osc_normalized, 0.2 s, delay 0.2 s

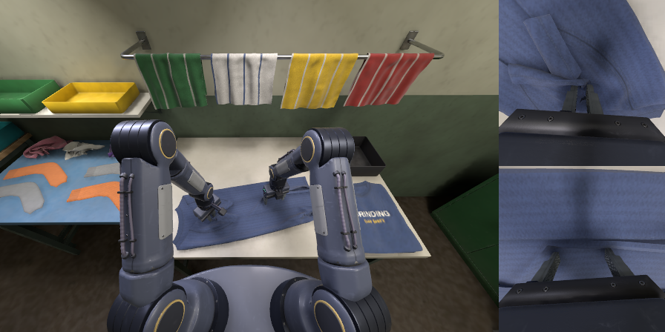R 495 -123 815, 0 0 -100, 28 -96 0, 80. L 402 174 823, 0 0 -100, -79 61 -1, 15. Base. Head 0 49. Camera 51 0 1580, 66 0 -75, 0 -100 0

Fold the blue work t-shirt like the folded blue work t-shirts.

[0.074, 0.030, -0.005, 0.000, -0.009, 0.096, -0.45, -0.032, -0.012, -0.001, 0.000, -0.002, 0.097, 0.73, 0.000, 0.000, 0.000, 0.000, 0.000]
